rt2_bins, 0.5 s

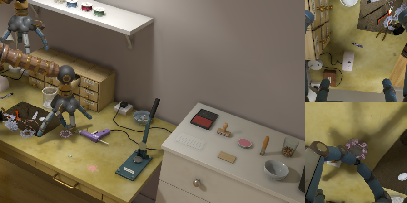R 628 -49 48, 0 -1 -100, -24 97 -1, 10, tips 0 -14 163, 131 0 168, 0 15 163, -135 0 167. L 512 289 307, 0 0 -100, 0 -100 0, 195, tips 0 110 179, 110 0 179, 0 -110 179, -110 0 179. Camera 218 -1540 1184, 43 73 -53, 89 -43 12

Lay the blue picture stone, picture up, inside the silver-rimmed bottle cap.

0 129 128 111 129 126 128 255 128 128 128 129 128 127 128 128 128 128 128 128 128 128 128 128 128 128 0 128 128 128 128 128 128 128 128 128 128 128 128
